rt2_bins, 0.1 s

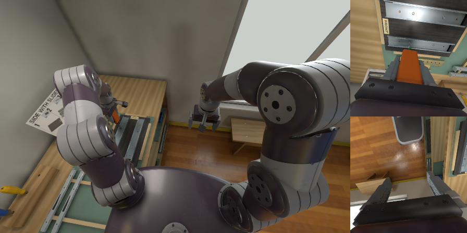R 343 -62 332, 0 0 -100, 0 100 0, 94. L 417 434 198, 1 14 -99, -100 7 0, 46. Base. Camera 10 10 888, 55 8 -83, 15 -99 0

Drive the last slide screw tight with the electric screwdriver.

0 128 128 128 128 128 128 0 128 128 128 128 128 128 145 128 128 128
